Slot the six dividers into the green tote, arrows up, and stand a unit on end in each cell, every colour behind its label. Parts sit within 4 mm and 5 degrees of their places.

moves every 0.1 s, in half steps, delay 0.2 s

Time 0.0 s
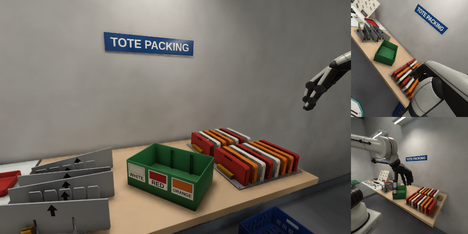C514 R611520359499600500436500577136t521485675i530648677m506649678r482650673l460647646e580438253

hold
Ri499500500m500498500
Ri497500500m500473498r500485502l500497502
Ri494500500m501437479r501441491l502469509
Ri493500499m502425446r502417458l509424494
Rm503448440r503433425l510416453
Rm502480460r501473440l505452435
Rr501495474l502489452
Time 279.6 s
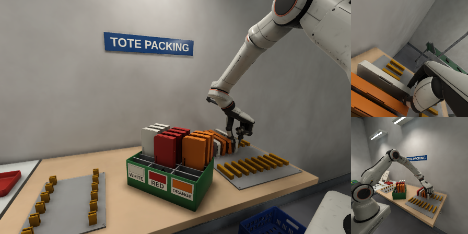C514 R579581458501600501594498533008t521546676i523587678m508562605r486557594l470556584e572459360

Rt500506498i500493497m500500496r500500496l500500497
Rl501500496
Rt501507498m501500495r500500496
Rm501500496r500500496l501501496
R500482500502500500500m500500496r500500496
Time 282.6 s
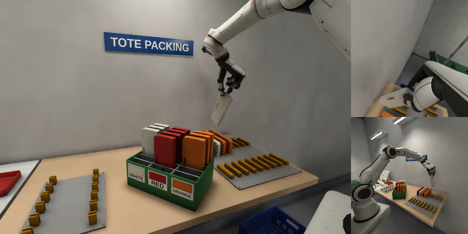C514 R567521483493597524594498535004t520549676i523584678m509564591r486560581l469559573e573453354

R488442413493490495500
R485450410491490492500
R481456408491490492500
R475460407491488494500
R471462408491488494500
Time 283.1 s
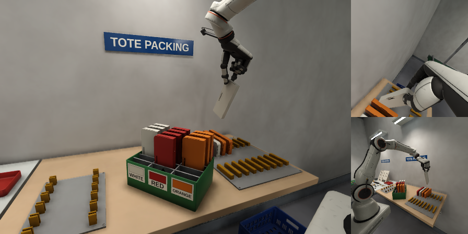C514 R564505460497598519590495544004t521549676i523584678m510564589r486561580l468559573e576439335

R465464409489488492500
R458468410489488492500
R452472411489488492500
R447474414487488492500
R440476421487486492500
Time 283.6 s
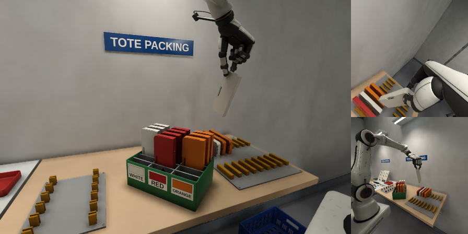C514 R555495435501599512584492554004t521549676i523584678m510564589r486561580l468559573e579432316

R431478426487486492500
R425480429489486492500
R421482436489486492500
R416484443487486492500
R411486453487486494500
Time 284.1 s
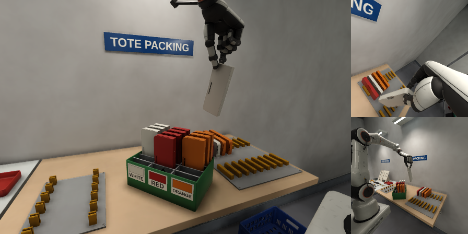C514 R537489413509600504575491565004t521549676i523584678m510564589r486561580l468559573e579430309

R406488458489486494500
R403490463489486494500
R400494469489486494500
R398496477489486494500
R398498481491486494500
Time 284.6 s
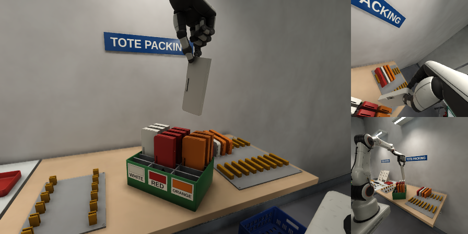C514 R512485401516599497566492575004t521549676i523584678m510564589r486561580l468559573e568433313

R397502487493488495500t504526491l501500499
R400508491493488495500
R407514497493490495500
R417518498492492497500
R427528500494492497500
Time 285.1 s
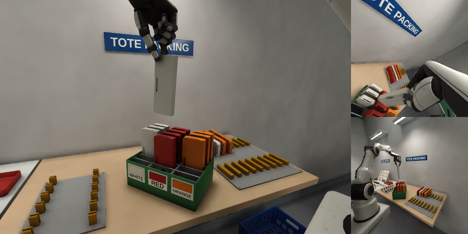C514 R484486397524597492556493583004t521549676i523584678m510564589r486561580l469559572e546445322

R437538502496492497500
R459542503496496499500
R482540501498498502500
R498522502
hold
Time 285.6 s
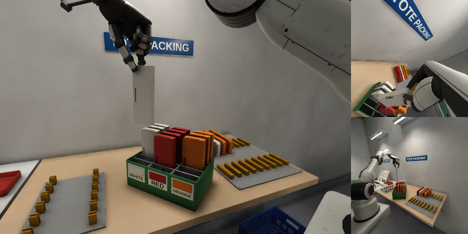C514 R468495397527596489551495586004t521549676i523584678m510564589r486561580l469559572e526465329

R502498500
hold
hold
hold
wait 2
R508498501
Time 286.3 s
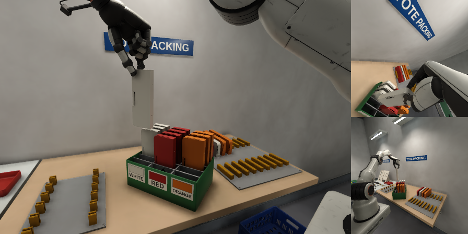C514 R467497397527596489551496586004t521549676i523584678m510564589r486561580l469559572e527464328

hold
hold
R504500499
hold
hold
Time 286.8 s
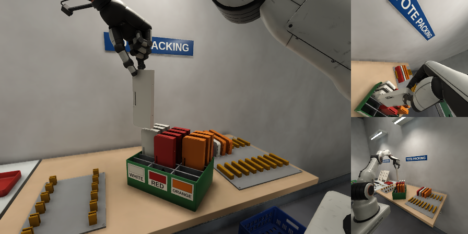C514 R468497397527596489551496586004t521549676i523584678m510564589r486561580l469559572e527464328

R501510494503500496500
R498524489505502495500
R496536487507502495500
R498540489507502495500
R499554492505502497500
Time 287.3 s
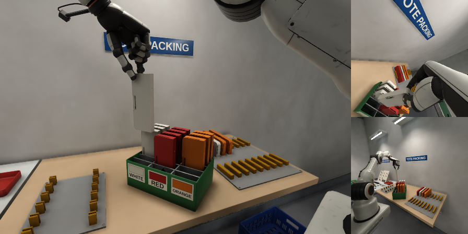C514 R467501396529595491551492586004t521549676i523584678m510564589r486561580l469559572e527463327

R501568496
R504572499
R504566501
R502552500
R502538500
